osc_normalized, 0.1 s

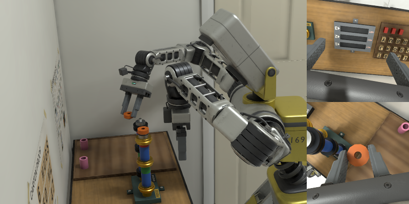R 471 -187 245, 33 45 -83, 81 -59 1, 37. L 305 245 322, 0 0 -100, 0 100 0, 110. Base. Camera 363 1465 945, 1 -93 -37, -100 1 -5

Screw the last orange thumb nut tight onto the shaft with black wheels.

[-0.047, 0.099, 0.103, 0.005, 0.010, 0.084, 0.52, 0.000, 0.000, 0.000, 0.000, 0.000, 0.000, -1.00, 0.000, 0.000, 0.000]
